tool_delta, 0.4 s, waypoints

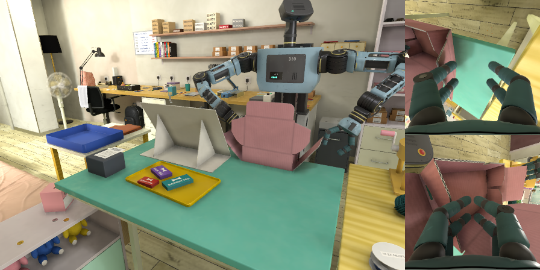R 241 411 1110, 70 64 -32, 49 -75 -44, 3, tips 19 -9 131, 19 10 131, -19 10 131, -19 -10 132. L 534 397 972, -53 85 2, 77 49 -41, 54, tips 19 35 131, 19 -35 131, -19 -35 131, -19 36 131. Base. Camera 493, -1 32 95, 100 3 0

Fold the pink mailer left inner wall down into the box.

R499495505499486483506t500493502i500499500m500500500r500493502 L491414516473507518502t500501500i500499500m500500500r500500500 B500500500
